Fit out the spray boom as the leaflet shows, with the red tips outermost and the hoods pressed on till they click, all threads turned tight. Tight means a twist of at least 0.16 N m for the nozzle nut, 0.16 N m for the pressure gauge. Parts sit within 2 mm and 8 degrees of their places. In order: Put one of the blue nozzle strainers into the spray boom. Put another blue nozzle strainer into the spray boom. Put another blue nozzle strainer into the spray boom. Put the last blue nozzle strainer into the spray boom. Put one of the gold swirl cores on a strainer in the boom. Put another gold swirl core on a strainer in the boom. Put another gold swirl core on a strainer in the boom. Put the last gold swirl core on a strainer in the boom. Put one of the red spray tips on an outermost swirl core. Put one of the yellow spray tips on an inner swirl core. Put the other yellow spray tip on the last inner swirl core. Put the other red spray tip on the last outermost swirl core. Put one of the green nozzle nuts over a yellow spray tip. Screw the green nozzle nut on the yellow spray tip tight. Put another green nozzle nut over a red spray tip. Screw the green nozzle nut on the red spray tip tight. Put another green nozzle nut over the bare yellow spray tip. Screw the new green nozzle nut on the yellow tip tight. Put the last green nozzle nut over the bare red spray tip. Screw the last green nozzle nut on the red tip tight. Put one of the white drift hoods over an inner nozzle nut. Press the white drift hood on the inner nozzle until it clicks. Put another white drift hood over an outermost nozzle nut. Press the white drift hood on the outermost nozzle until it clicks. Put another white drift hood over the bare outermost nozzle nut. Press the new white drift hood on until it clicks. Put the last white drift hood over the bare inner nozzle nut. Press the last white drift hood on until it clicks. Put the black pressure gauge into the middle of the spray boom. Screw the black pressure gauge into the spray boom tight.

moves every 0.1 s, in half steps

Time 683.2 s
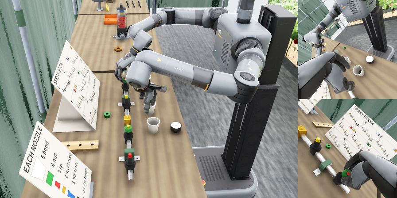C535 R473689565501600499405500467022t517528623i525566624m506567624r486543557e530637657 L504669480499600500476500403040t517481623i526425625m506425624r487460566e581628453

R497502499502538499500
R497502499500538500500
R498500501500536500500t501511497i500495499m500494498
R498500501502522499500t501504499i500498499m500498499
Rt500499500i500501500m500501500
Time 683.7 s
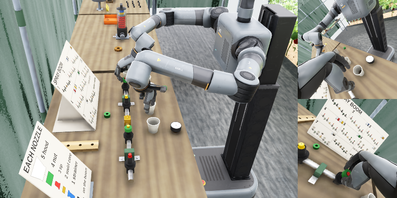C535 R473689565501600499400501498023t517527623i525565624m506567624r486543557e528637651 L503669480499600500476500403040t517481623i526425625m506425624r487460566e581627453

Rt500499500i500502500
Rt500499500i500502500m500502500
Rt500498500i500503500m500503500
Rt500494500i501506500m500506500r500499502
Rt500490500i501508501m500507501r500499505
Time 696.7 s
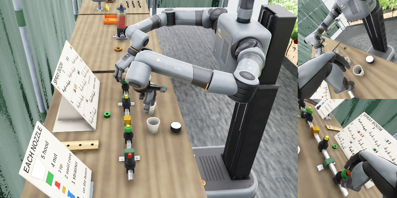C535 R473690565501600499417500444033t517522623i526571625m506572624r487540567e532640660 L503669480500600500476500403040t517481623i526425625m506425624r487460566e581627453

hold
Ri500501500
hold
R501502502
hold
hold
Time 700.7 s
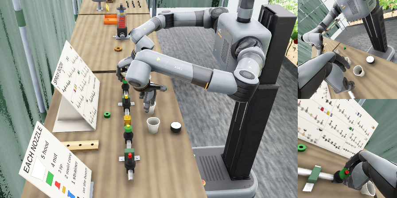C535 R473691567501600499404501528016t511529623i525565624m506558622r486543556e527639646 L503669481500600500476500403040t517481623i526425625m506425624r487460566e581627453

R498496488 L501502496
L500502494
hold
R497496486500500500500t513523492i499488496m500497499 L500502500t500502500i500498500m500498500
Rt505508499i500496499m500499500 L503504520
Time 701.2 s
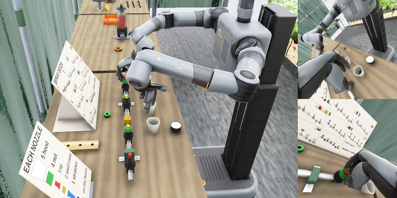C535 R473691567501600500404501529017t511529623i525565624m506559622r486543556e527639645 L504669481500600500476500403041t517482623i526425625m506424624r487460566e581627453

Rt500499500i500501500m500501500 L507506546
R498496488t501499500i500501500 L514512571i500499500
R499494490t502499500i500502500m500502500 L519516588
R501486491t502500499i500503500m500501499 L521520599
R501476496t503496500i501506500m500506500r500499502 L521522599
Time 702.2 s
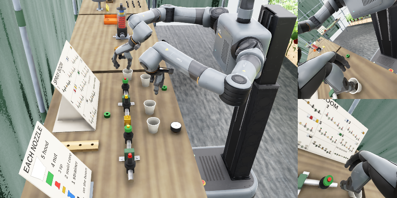C535 R469675576500600500403500526040t516518623i526574624m506575624r487541564e528632652 L515679531501600500475500403044t517483623i526423625m506423625r487460566e577632455

R471466584500492500500 L519526599
R473472581500492500500 L522526596
R473476577502492499500 L523528593e459522529
R479486562502494499500 L522532596e458522531
R485498543500496500500 L520534597503502501500e454526539
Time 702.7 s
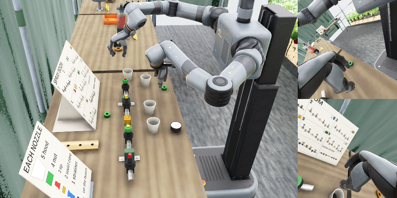C535 R462669597500600500402500519039t517518624i526574624m506575624r487541566e535628667 L521687558501600500475500403044t517483623i526423625m506423625r487460566e565639462

R492500520 L521536594
L520538590501500502500
L519544587
L519550580
L513546557
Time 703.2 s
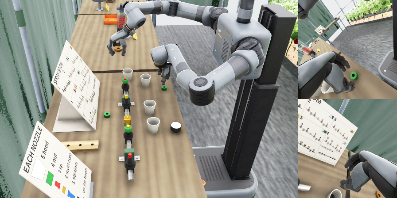C535 R461669598500600500402500519039t517518624i526574624m506575624r487541566e536628668 L527699582501600500474501403044t517483623i526423625m506423625r487460566e553648476

L507540532
R501500502 L502526512
L501512502
R502500499
L500502500
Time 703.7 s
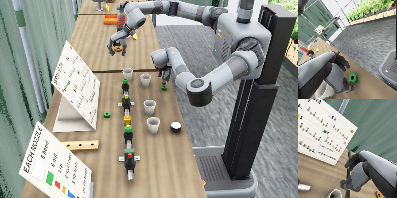C535 R461669598500600500402500519039t517518624i526574624m506575624r487541566e536628668 L527704584500600501475501403044t517483623i526423625m506423625r487460566e552652479

hold
hold
hold
L499514498t500495500i500505500m500505500
L497530499t500496500i500502500m500502500
L500534500t500499500i500502500
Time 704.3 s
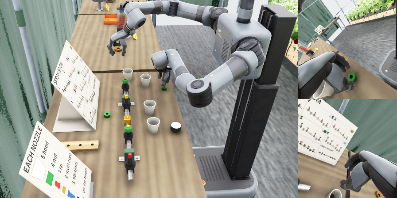C535 R461669598500600500402500519039t517518624i526574624m506575624r487541566e536628668 L527707584500600501475501403038t517480623i526426625m506426625r487460566e552653479

L500530500t500498500i500502500m500501500
L500522500t501492499i500505499m500505499r500500498
L500514500t500499500i500501500m500501500r500500501
Lt500494499i500503499m500503499r500500499e499496498
Lt499503501i500499501m500499501r500500501
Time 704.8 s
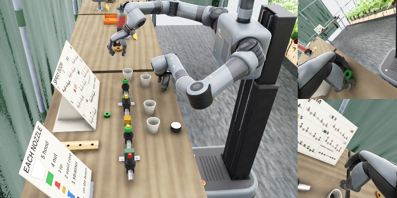C535 R461669598500600500402500519039t517518624i526574624m506575624r487541566e536628668 L527713584500600501475501403031t517476623i526429624m506428624r487460566e553655480

Li500499500
Lt500500501i500501501m500501501
Lt500495500i499505500m500505500
Lt500494500m500506500
Lt500495500i499506500m500506500
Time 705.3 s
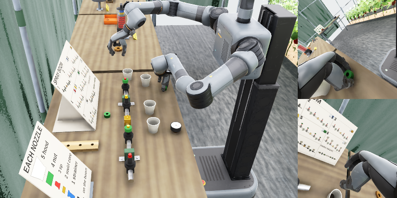C535 R461669598500600500402500519039t517518624i526574624m506575624r487541566e536628668 L527712584500600501475501403025t516474624i525433625m506432625r487460566e553655480

Lt500500499i500501500m500501500
Lt501494498i500503499m500503498
Lt502487496i500506498m500505497r500500497
Lt502483496i499508498m500507497
Lr500500497
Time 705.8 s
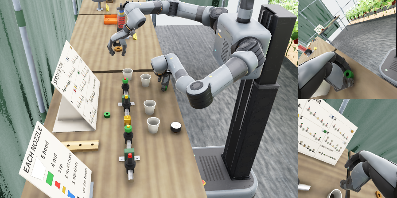C535 R461669598500600500402500519039t517518624i526574624m506575624r487541566e536628668 L527712584500600501475501403022t517472623i525434625m506434624r487460564e553655480

Lr500500497
Lr500500497
Lt501486496r500500497
hold
L500498500r500499497
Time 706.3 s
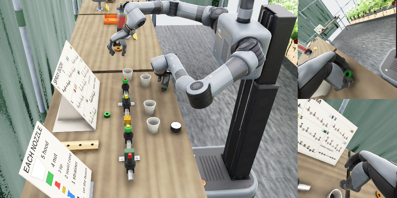C535 R461669598500600500402500519039t517518624i526574624m506575624r487541566e536628668 L527712584500600501475501403022t516472623i525434625m506433624r487460560e553655480

L500488500
L499476496
L489458487500494500500r500499499
L478446472500486500500
L464442455500478500500
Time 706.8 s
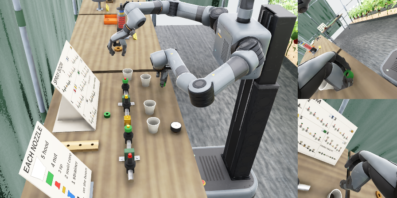C535 R461669598500600500402500519039t517518624i526574624m506575624r487541566e536628668 L523702580500600501482501402022t516472623i525434625m506433624r487458557e553651477

L453446442500470500500r500499499
L447452436502466499500
L444458435502466499500
L444462435500466500500
L444464435497466499500e523470473
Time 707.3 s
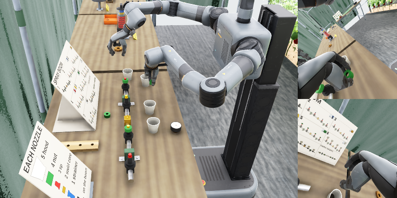C535 R461669598500600500402500519039t517518624i526574624m506575624r487541566e536628668 L508690563500600502514501401022t516472623i525434625m506433624r486457557e561643466

L444468435497466499500e521468476
L444470435500466500500
L444472435500466500500
L446474434500466500500
L444478435499466503500
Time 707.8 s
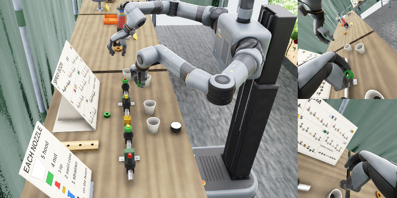C535 R461669598500600500402500519039t517518624i526574624m506575624r487541566e536628668 L492683544501600501545501411022t516472623i525434625m506433624r486457557e566637461

L444480435498466501500
L444484435500468500500
L447490438500468500500
L460502450500474500500
L474510467498482501500
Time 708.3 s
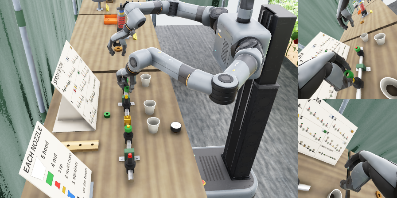C535 R461669598500600500402500519039t517518624i526574624m506575624r487541566e536628668 L479681529501600501568500426022t516472623i525434625m506433624r486457557e568635459

L489512485
L497508497
hold
L501500502501500502500
hold
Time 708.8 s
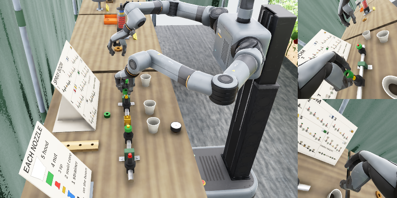C535 R461669598500600500402500519039t517518624i526574624m506575624r487541566e536628668 L478682528500600501569500428022t516472623i525434625m506433624r486457557e568635459

hold
Lt502486496i499509497
hold
hold
L502516499
L502532499
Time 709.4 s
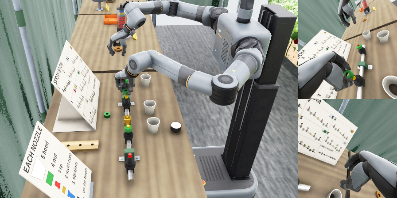C535 R461669598500600500402500519039t517518624i526574624m506575624r487541566e536628668 L478683528500600501569501428022t516472623i525434624m506434624r486457557e568636459

L501532502e500504500
L500524500e500500500
L500520500e502504499
L503516501e502508499
L502510499
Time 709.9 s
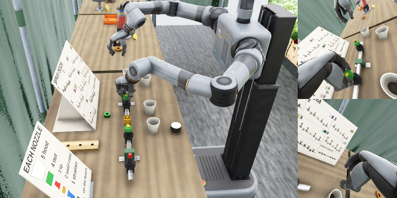C535 R461669598500600500402500519039t517518624i526574624m506575624r487541566e536629668 L478690528500600501569501428022t516472623i525434624m506434624r486457557e568638459

hold
hold
hold
hold
L500502500500516500500
L500502500499532498500
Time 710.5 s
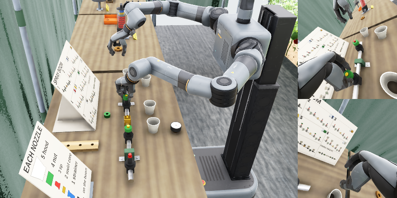C535 R461669598500600500402500519039t517518624i526574624m506575624r487541566e536629668 L478690528500600501566501425022t516472623i525434624m506434624r486457557e568638460

L502502499499538498500
L502502499500538500500
L502502499500538500500
L502502499500538500500
L502502499499538498500
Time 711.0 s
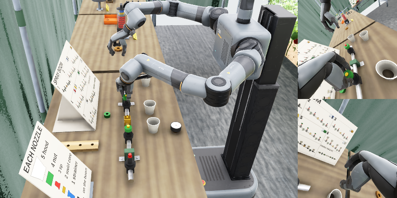C535 R461669598500600500402500519039t517518624i526574624m506575624r487541566e536629668 L478690528500600501535501406022t516472623i525434624m506434624r486457557e563640463

L502502499499536498500t502489498i500506499m500505499
L502502499500522500500t501496500i500502500m500502500
L502502499500508500500t500501500i500499500m500499500
L502502499i500499500
Lt500502500i500498500m500498500
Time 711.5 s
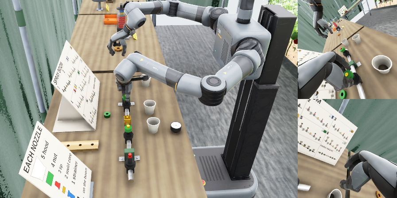C535 R461669598500600500402500519039t517518624i526574624m506575624r487541566e536629668 L478690528500600501518501402025t516474623i525433625m506432624r486457557e560641466

Lt500502500i500498500m500498500
Lt500506500i501494500m500494500r500501502
Lt500508500i501492500m500491500r500501505
Lm500493500r500501505
Lm500497500r500501506
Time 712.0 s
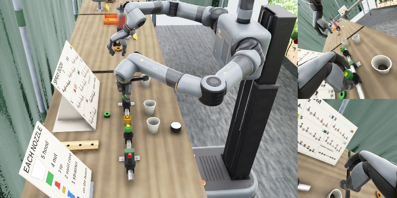C535 R461669598500600500402500519039t517518624i526574624m506575624r487541566e536629668 L478691528500600501518501402041t516481623i526425625m506423625r487459561e560641466

Lr500501505
Lr500501504
L500498500
L496492508500502500500r500500501
L491486516r500500501
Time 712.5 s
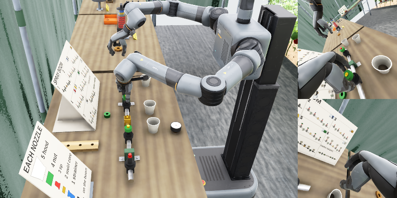C535 R461669598500600500402500519039t517518624i526574624m506575624r487541566e536629668 L478690528500600501518501402043t516483623i526424625m506423625r487460566e560641467

L480488522
L472496522500498500500
L473500526t501499500
L483500531500498500500t501496500e480494522
L499500534500496500500
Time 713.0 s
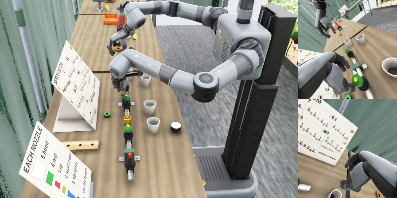C535 R461669598500600500402500519039t517518624i526574624m506575624r487541566e536628668 L472689534501600501519501402049t515489624i526424625m506423625r487460567e554641473

L512500534501496502500t503492500
L526502527t505491500
L534504514500496500500t508492500
L537504498501494497500t510497500
R503496497 L533504478t508502501
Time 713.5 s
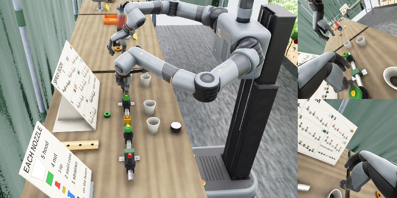C535 R461669599500600500402500519039t517518624i526574624m506575624r487541566e536628668 L477689539500600501522501402037t518476623i526424625m506423625r487460567e556641470

L519502468500496500500t504504501
R499500496 L504504463500494500500t501508501
L488504466t498509501
L476502474500496500500t495509501
R498502501 L468502486t494508501
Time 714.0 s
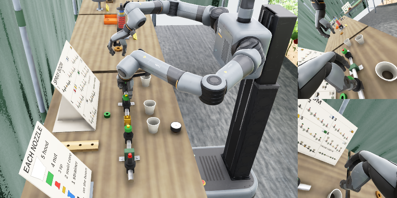C535 R462668598500600500402500519039t517518624i526574624m506575624r487541566e536628668 L478689531500600501526501403044t524484624i526424625m506423625r487460567e560640467

R497502503 L465502501500498500500t493503500
L470502519500498500500t493500499
L480500528500498500500t495497499
L496498531500496500500t497494499
L509498533t500492500
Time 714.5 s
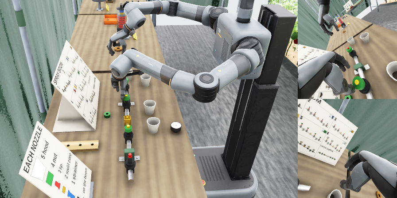C535 R461669598500600500402500519039t517518624i526574624m506575624r487541566e536628668 L471689535500600501528501404050t512490623i526424625m506423625r487460567e555641472

L522500526500496500500t503492500e506494492
L531500517500496500500t507492500e518490479
L538502500500496500500t510495501
L538502487
R505496496 L526500470500494500500t509505502
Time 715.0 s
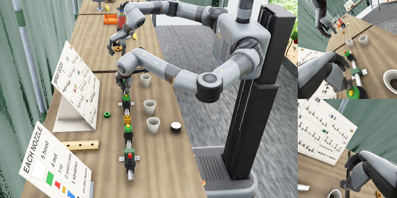C535 R461669599500600500402500519039t517518624i526574624m506575624r487541566e536628668 L477689539500600501530501404034t516474622i526424625m506423625r487460567e558640468

R502498493 L511502463t505509501
L502506470t502511501
R497502497500498500500 Lt498512501
R498502501 Lt496510501
R499500504500500500500 L499500503t496506500
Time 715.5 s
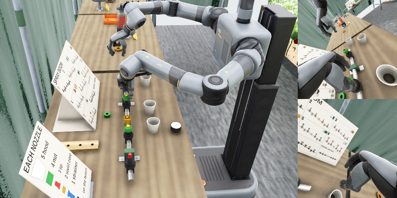C535 R461669597500600500402500518039t517518624i526574624m506575624r487541566e536628668 L479689533500600501532501405046t522485624i526424625m506423625r487460567e562639465

L499500503t495503500
R501500502 L490500491500498500500
L479500482500496500500t496499500
L471500489t497497500
L468500500500498500500t498496500
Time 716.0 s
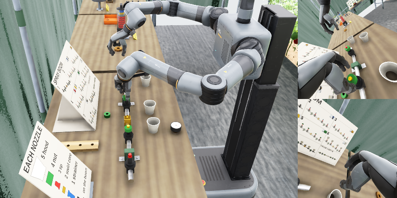C535 R461669598500600500402500518039t517518624i526574624m506575624r487541566e536628668 L475689531500600501534501406049t516489624i526424625m506423625r487460567e560640467

L473500513500496500500t499495500
L481500524500496500500t500494500
L494500532
L507500533500498500500t502493500
L520500529500496500500t504493500
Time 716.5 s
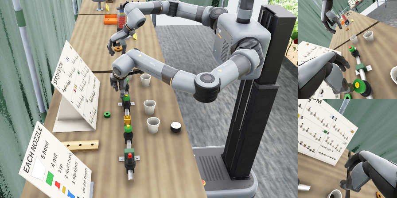C535 R461669598500600500402500518039t517518624i526574624m506575624r487541566e536628668 L471689536500600501536501407045t511485624i526424625m506423625r487460567e556641471

R503498501 L532500519500496500500t507495500
L537500504502496499500t509498500
R506496498 L537500485500494500500t508503500
L526502470500494500500t505505500
R499500496 L511504463t502508501e521490480
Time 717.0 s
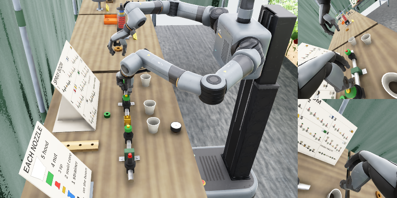C535 R462668598500600500402500518039t517518624i526574624m506575624r487541566e536628668 L478689537500600501540501408035t521475622i526424625m506423625r487460567e561640466

R497502497 L492504465500496500500t499510501
L481504468t496511501
L472504480500496500500t494509501
L466506493t493505501
R497502503 L468504511500498500500t493501500
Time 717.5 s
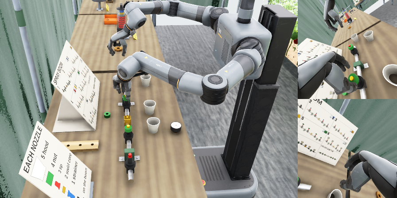C535 R461669597500600500402500518039t517518624i526574624m506575624r487541566e536628668 L474689530500600501543501410050t520489624i526424625m506423625r487460567e560639466

L474502524500498500500t494498500
L489500531t497495500
R503498501 L503500535500496500500t499493500
L518500528t503491500
L530500521500496500500t506491500
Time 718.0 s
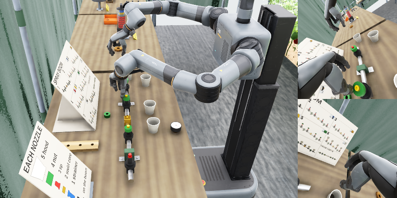C535 R461669598500600500402500518039t517518624i526574624m506575624r487541566e536628668 L471689537500600501545501411047t508486623i526424625m506423625r487460567e557640469

L537502509500496500500t510494501
L541502497502496499500t511497501
L533504480501494497500t511504502
R503498495 L519504464499494498500t508508501
L500508458500494500500t505511502
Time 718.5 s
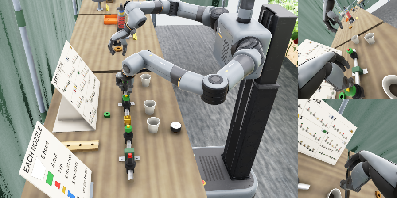C535 R462668599500600500402500518039t517518624i526574624m506575624r487541566e536628669 L478688536500600501547501412033t521472622i526424625m506423625r487460567e562639464

R496502495 L485508461t501514502
L472508474499496498500t497513501e490496508
L466506488t493509500
L468506507500498500500t492504500
R499502504 L474504524t494500500
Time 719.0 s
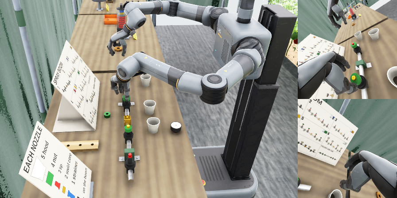C535 R461669597500600500402500518039t517518624i526574624m506575624r487541566e536628668 L472689530501600501551500414052t520492624i526424625m506423625r487460567e560639466

L487500530501496502500t496495500
L501498534t499492500
L515498533500496500500t501490500
L527500529t506487500
L535506516502496499500t509487500
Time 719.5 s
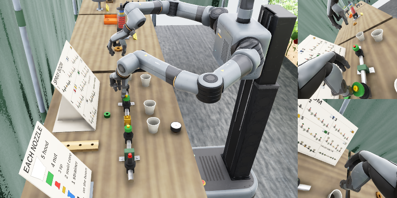C535 R461669597500600500402500518039t517518624i526574624m506575624r487541566e536628668 L471689536500600500553500415052t505492622i526424625m506423625r487460567e558639468

L539506508t514486501
L532504508t517486501
L525504513t521488501
Lt524489501
Lt526489501
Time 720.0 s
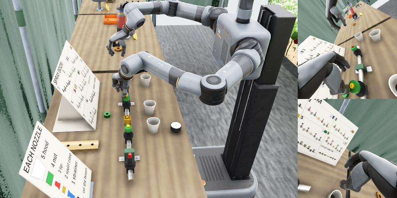C535 R460669597500600500402500518039t517518624i526574624m506575624r487541566e536628668 L473689535498600500552501415044t501484621i526424625m506423625r487460567e561639465

L522504516t528489501
L525504506503494495500t528488501
R506496504 L530506496503492495500
L524506490503492497500
L515506489503492495500
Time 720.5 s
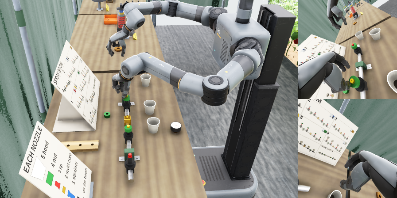C535 R460669598501600500402501518039t517518624i526574624m506575624r487541566e536628668 L474689531498600500554501416035t507474622i526424625m506423625r487460567e563638464

R507494502 L502506493503492495500t521499500
R504496501 L490508501t520502500
L486508513503494497500t517505501e482500515
L487508523501494497500t513505501
L494508534501494497500t510503501
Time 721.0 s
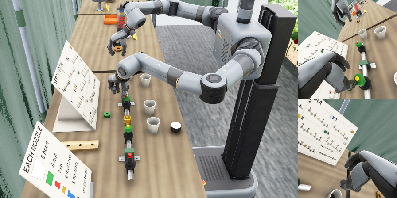C535 R461669597500600500402500518039t517518624i526574624m506575624r487541566e536628668 L469689530499600500557501418042t521482623i526424625m506423625r487460567e560638466

L503508541t508499500
R502500506 L517508543504494499500
L530510538t510490499
L541510528504494499500t513486500
L546508518t518484500
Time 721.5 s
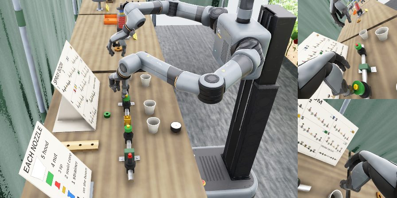C535 R461669597500600500402500518039t517518624i526574624m506575624r487541566e536628668 L471689534498600499559501419051t508490623i526424625m506423625r487460567e560638466

L544508506505492496500t523485500
L539508495t524487500
L529508492504492494500t524490500
L518508490503492495500
L503508495503492495500t521499501
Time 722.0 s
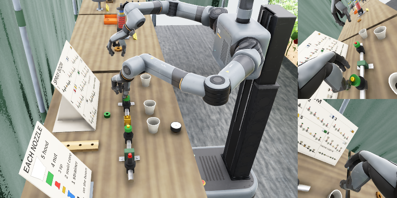C535 R461669598500600500402500518039t517518624i526574624m506575624r487541566e536628669 L473689530498600500561501421033t511473622i526424625m506423625r487460567e564638463

R504496501 L492508501503492495500t520503501
R502498499 L487508511503492497500t517505501
L484508522t513505500
L492508532501494497500t511504500
L501508540t508500500
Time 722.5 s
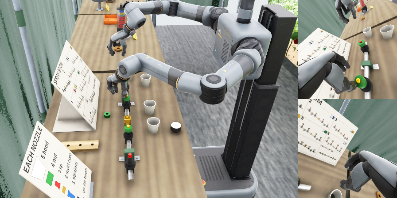C535 R461669597500600500402500518039t517518624i526574624m506575624r487541566e536628668 L468689530500600500565500424046t521486623i526424625m506423625r487460567e560639466

L515508544504496499500t508496500
R502500506 L527508542504494499500t510491500e508498493
L538508531t513487500
L546508523504494499500t518486500
R504496507 L544508511t522486500
